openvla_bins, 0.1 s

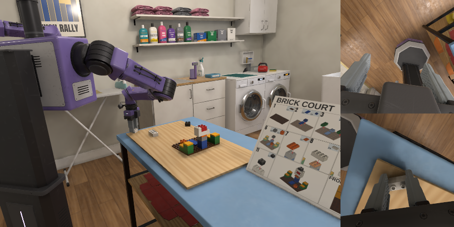R -213 91 1265, 6 96 27, 40 -27 88, 31. L -663 -259 1302, 6 96 27, 97 1 -25, 94. Camera 444, -6 -96 -27

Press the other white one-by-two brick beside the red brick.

129 127 128 128 128 128 56 128 128 128 128 128 128 255
